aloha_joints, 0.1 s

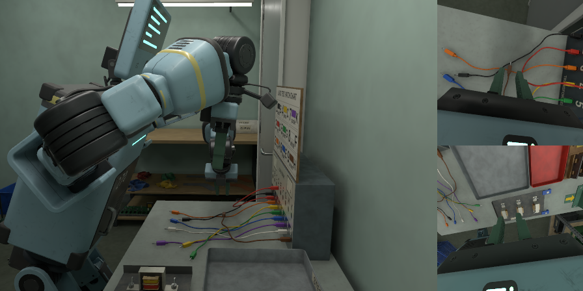R joints 148 61 -95 104 -61 116 -131, 396 -343 349, -12 0 -99, -1 -100 0, 25. L joints 137 16 -123 114 100 -87 173, 411 162 109, 4 49 -87, 100 -8 0, 25. Torso joints 442. Base. Camera 399 -987 508, 0 98 -19, 100 0 0
[2.388, 0.288, -2.149, 1.985, 1.737, -1.525, 3.025, 0.22, 2.583, 1.070, -1.652, 1.812, -1.058, 2.017, -2.283, 0.23, 0.442, 0.000, 0.000, 0.000]

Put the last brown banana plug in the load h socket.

[2.467, 0.138, -2.370, 1.967, 1.806, -1.269, 3.024, 0.22, 2.589, 1.067, -1.649, 1.810, -1.054, 2.021, -2.280, 0.22, 0.441, 0.000, 0.000, 0.000]
